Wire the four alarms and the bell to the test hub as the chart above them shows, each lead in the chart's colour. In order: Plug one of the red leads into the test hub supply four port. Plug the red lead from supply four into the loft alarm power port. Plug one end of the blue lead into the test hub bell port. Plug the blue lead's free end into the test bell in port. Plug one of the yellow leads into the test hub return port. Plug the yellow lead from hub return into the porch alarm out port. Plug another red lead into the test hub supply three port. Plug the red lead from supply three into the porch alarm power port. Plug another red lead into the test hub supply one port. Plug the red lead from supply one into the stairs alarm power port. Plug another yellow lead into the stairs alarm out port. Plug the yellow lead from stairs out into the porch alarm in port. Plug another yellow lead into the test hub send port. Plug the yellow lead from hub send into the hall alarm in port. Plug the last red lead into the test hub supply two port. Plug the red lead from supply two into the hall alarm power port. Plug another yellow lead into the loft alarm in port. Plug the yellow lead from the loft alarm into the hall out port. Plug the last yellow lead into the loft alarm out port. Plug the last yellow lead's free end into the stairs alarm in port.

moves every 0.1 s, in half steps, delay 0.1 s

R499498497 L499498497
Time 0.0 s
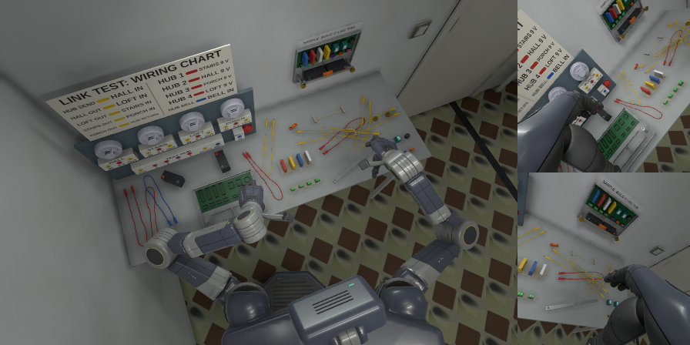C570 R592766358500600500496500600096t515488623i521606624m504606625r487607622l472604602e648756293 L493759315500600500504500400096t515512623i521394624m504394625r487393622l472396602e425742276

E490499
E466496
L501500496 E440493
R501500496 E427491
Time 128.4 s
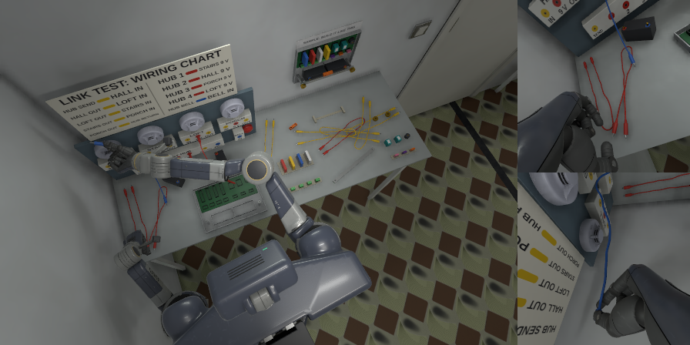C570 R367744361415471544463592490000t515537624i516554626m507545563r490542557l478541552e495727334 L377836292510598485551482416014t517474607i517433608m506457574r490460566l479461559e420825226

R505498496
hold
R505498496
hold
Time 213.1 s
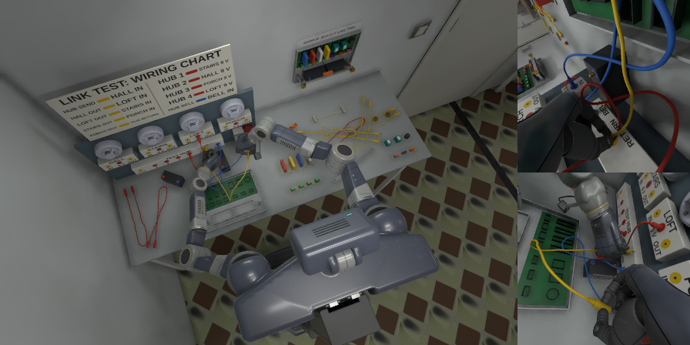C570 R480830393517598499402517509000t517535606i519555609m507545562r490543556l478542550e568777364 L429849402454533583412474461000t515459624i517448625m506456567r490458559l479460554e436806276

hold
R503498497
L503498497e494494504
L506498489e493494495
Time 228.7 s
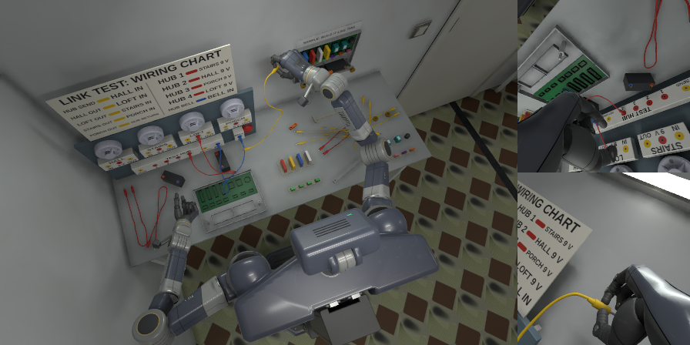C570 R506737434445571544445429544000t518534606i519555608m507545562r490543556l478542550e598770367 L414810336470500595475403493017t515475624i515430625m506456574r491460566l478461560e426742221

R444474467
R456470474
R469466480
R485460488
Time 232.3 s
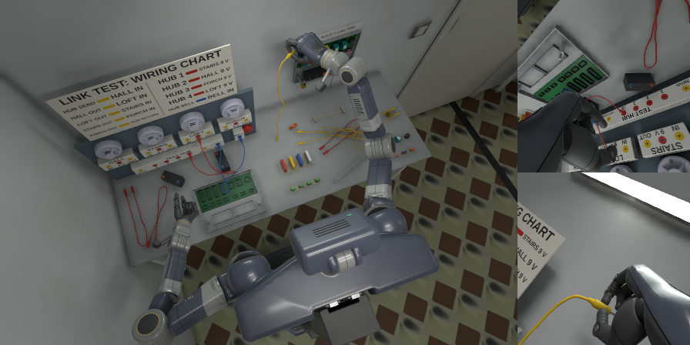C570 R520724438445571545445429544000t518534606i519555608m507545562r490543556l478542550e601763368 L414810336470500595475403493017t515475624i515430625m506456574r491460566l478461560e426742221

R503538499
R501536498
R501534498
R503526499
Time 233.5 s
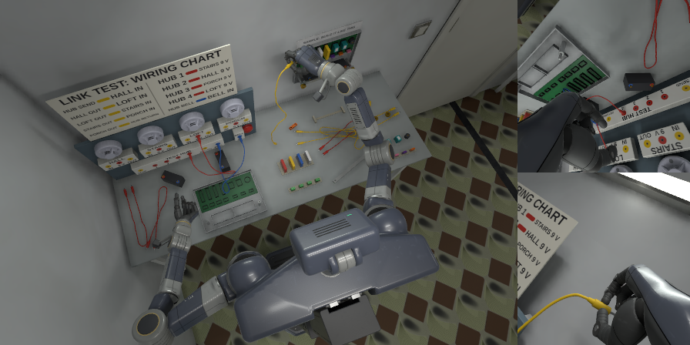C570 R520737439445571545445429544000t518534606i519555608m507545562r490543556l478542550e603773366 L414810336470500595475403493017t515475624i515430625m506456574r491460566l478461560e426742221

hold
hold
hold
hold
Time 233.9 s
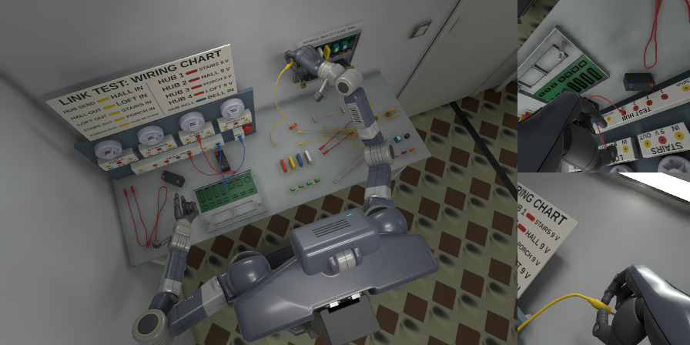C570 R520737439445571545445429544000t518534606i519555608m507545562r490543556l478542550e603773366 L414810336470500595475403493017t515475624i515430625m506456574r491460566l478461560e426742221

hold
hold
Le499508496
hold
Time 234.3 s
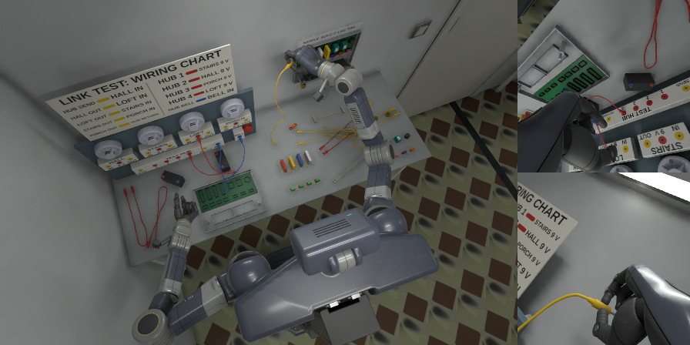C570 R520737439445571545445429544000t518534606i519555608m507545562r490543556l478542550e603773366 L414810336470500595475403493017t515475624i515430625m506456574r491460566l478461560e426743220

Le501516492
L503498499e502524488
L511490504500502500500e499506497
L522478510500504500500
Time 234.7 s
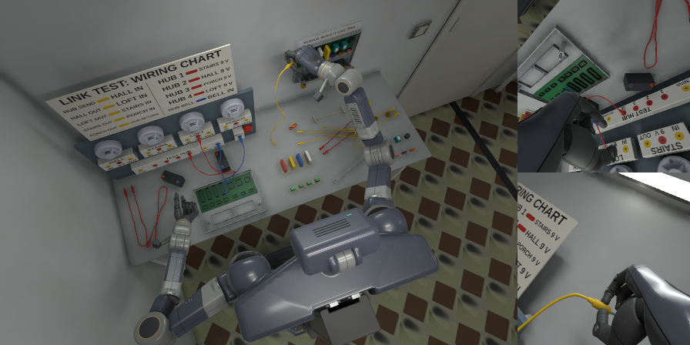C570 R520737439445571545445429544000t518534606i519555608m507545562r490543556l478542550e603773366 L414810336470500595475403493017t515475624i515430625m506456574r491460566l478461560e426746219

L537462520500508500500
R503500497 L553446530500512500500
R500502494498498499500 L562436533500514500500
R493506489497498497500 L567432537502514501500e495454532
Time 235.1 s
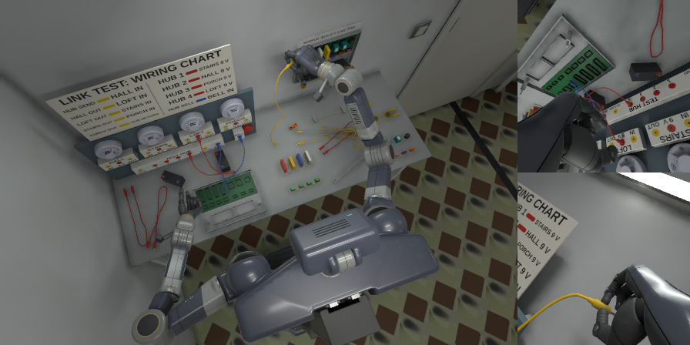C570 R519737438445571544445429544000t518534606i519555608m507545562r490543556l478542550e603773366 L423801341477501597475403495017t515475624i515430625m506456574r491460566l478461560e425736224

R481510481496496494500 L569430538502516501500e494484523
R472514473495492492500 L567430537500516500500e488506521
R465516468493490489500 L566432536500516500500e482516526
R463518467493490489500 L566432536502516501500e480516533
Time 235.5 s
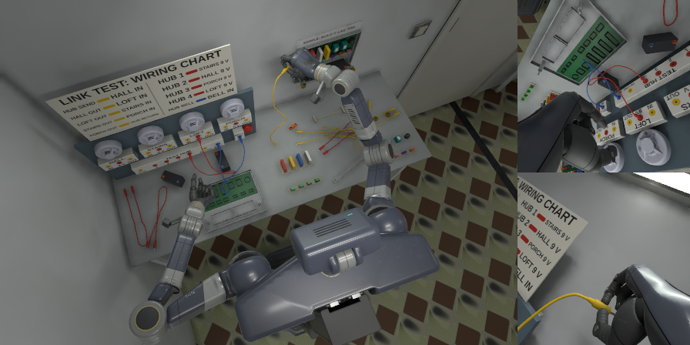C570 R516740435447575540440433544000t518534606i519555608m507545562r490543556l478542550e601772366 L437787349486501599474403497017t515475624i515430625m506456574r491460566l478461560e424734227

R463522467491492488500 L567430537503516499500e479512541
R465522466491492488500 L567430537501514498500e478508554
R465520466491490488500 L567432539500514500500e477508564
R464520466492488487500 L567434537502516501500e481510572
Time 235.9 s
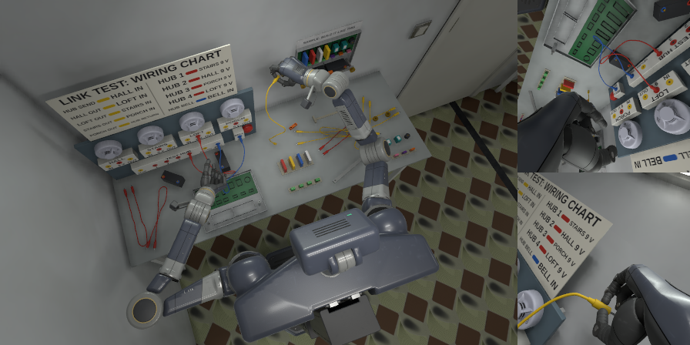C570 R506745427452582531431443544000t518534606i519555608m507545562r490543556l478542550e597770368 L453770358499501600474404501017t515475624i515430625m506456574r491460566l478461560e419736240

R463526461490486481500 L575444529502514501500e482514574
R460534452487484476500 L581460518502510501500e488512581
R457540442486480467500 L589480507e488518585
R453546436483476458500 L595496496500502500500e493530597
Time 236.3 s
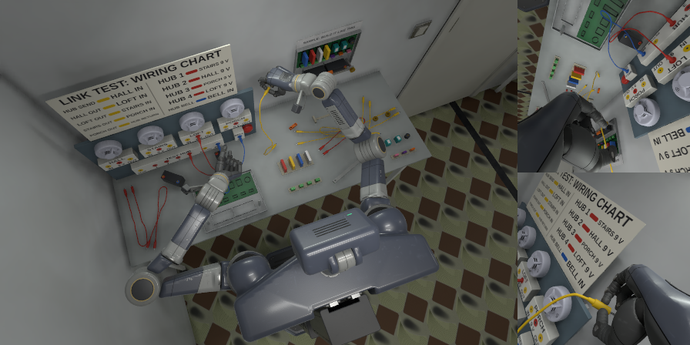C570 R497753417463591518418459539000t518534606i519555608m507545562r490543556l478542550e589764369 L470760365508500600474403502017t515475624i515430625m506456574r491460566l478461560e416739257

R452552432482474455500 L593502491e500526600
R450554431483472453500 L582502491e509512593
R454552434482474455500t500511496 L562500493e511510574
R459548436483476458500 L541500493e508506548
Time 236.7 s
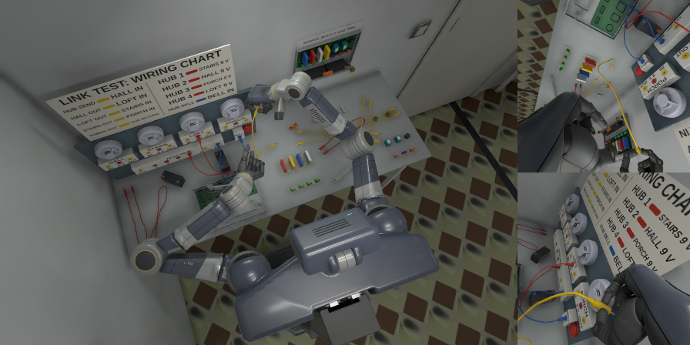C570 R489764404491600503404490526000t518534606i519555608m507545562r490543556l478542550e577757369 L487760363509500600474403503017t515475624i515430625m506456574r491460566l478461560e416742273

R469536451488482468500 L521500495e503504522
R480520467494488481500
R493510483497494490500
hold
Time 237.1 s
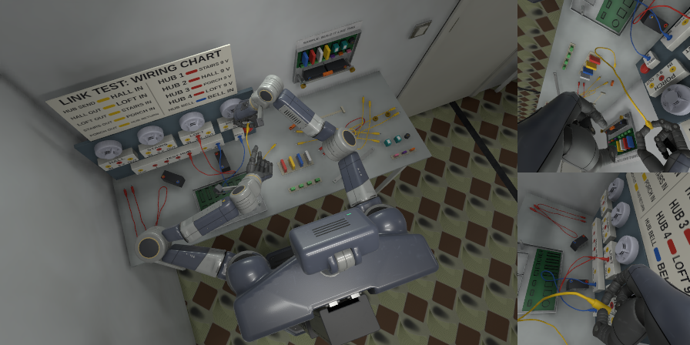C570 R482772393516598494402517511000t518534606i519555608m507545562r490543556l478542550e561751364 L492761363509500600474403503017t515475624i515430625m506456574r491460566l478461560e418743279

hold
hold
R503498499
hold
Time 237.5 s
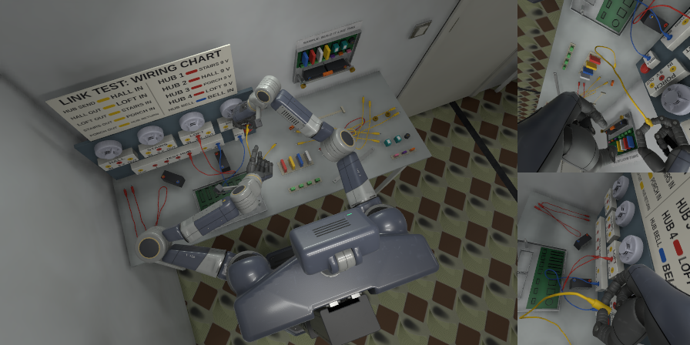C570 R482772393517598493402518511000t518534606i519555608m507545562r490543556l478542550e561751364 L493761363509500600474403503017t515475624i515430625m506456574r491460566l478461560e418743279

hold
L501500496
hold
hold
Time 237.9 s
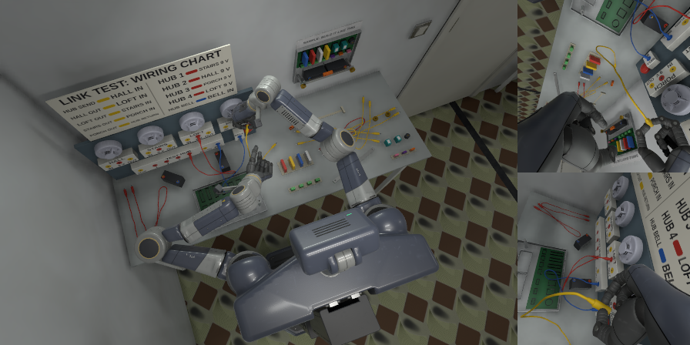C570 R482772393517598494402518511000t518534606i519555608m507545562r490543556l478542550e561751364 L492761363509500600474403503017t515475624i515430625m506456574r491460566l478461560e418743279

hold
hold
hold
hold
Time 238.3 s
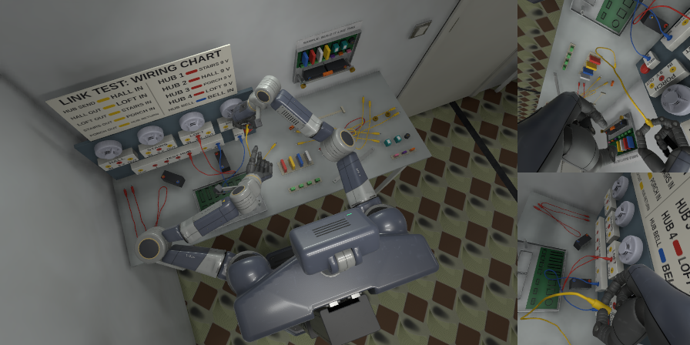C570 R482772393517598494402518511000t518534606i519555608m507545562r490543556l478542550e561751364 L492761363509500600474403503017t515475624i515430625m506456574r491460566l478461560e418743279

hold
hold
hold
hold
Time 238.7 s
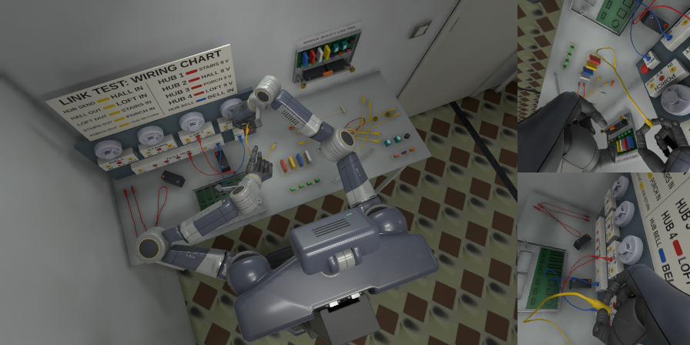C570 R482772393517598494402518511000t518534606i519555608m507545562r490543556l478542550e561751364 L492761363509500600474403503017t515475624i515430625m506456574r491460566l478461560e418743279

L503504510500492500500
L500510523498484499500
L498518542494474500500
L495524556491464501500
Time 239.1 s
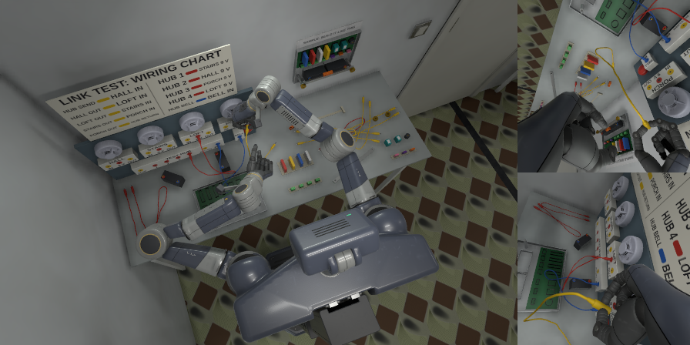C570 R482772393517598494402518511000t518534606i519555608m507545562r490543556l478542550e561751364 L491763367500502600474404502017t515475624i515430625m506456574r491460566l478461560e421741287

L492524559493460502500
L487522555494464500500
L478518539496478501500
L470514523497490501500
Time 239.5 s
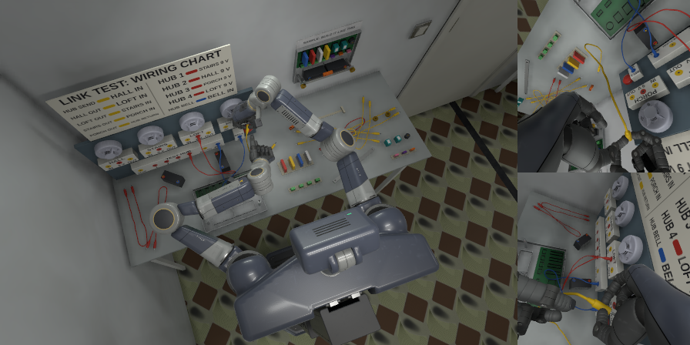C570 R482772393517598493402517511000t518534606i519555608m507545562r490543556l478542550e561751364 L488768380474507596474403500017t515475624i515430625m506456574r491460566l478461560e428738300

L473508516
L484504515e497504497
L495500515500500500500e501500503
L502498511e504500506
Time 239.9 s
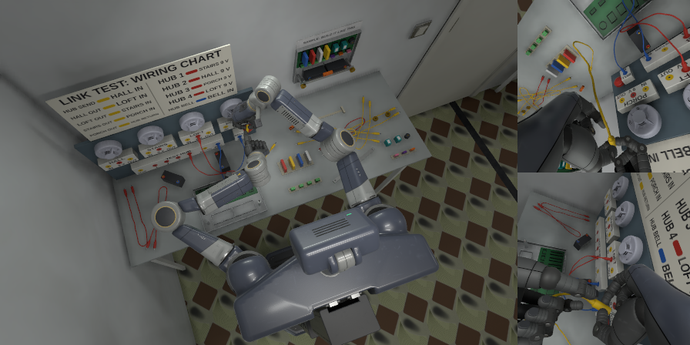C570 R482772393517598494402518511000t518534606i519555608m507545562r490543556l478542550e561751364 L482770383471508596474403500017t515475624i515430625m506456574r491460566l478461560e428739299

hold
hold
hold
hold
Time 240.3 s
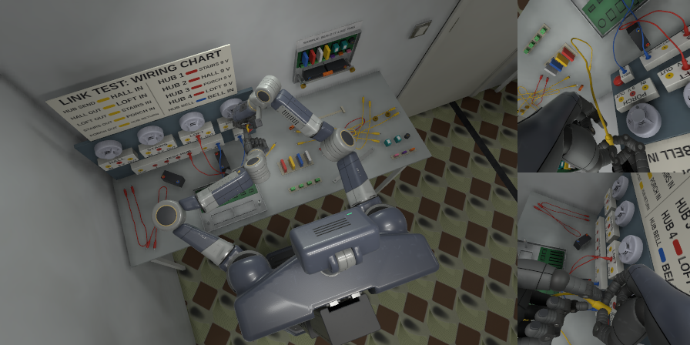C570 R482772393517598493402518511000t518534606i519555608m507545562r490543556l478542550e561751364 L482770385471508595474403500017t515475624i515430625m506456574r491460566l478461560e428739299

L501498496t500497500i500503500
L502498494t500496500i500504500
Li500504500
Lt500497500i500504500
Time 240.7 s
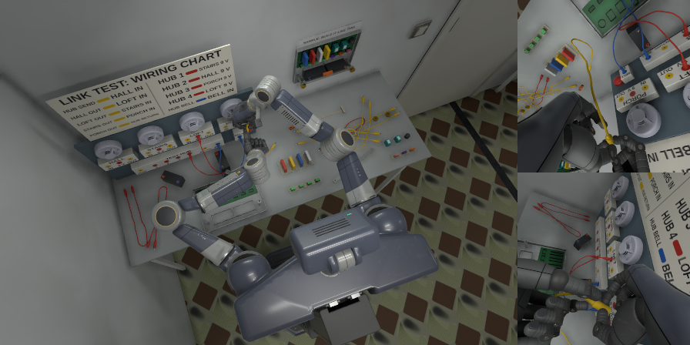C570 R482772393517598494402518511000t518534606i519555608m507545562r490543556l478542550e561751364 L482770385471508596474403500013t515472624i515433626m506456574r491460566l478461560e428739299

Lt500497500i500504500
Lt500497500i500504500
Lt500497500i500504500
Lt500497500i500504500
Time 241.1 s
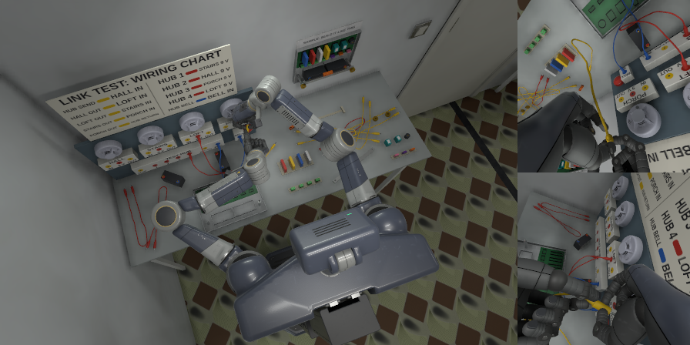C570 R482772393517598494402518511000t518534606i519555608m507545562r490543556l478542550e561751364 L482770385471508596474403500007t515469624i515437626m506456574r491460566l478461560e428739299

Lt500497500i501504500
Lt500497500i501505500
Lt500497500i501505500
Lt500497500i500505500
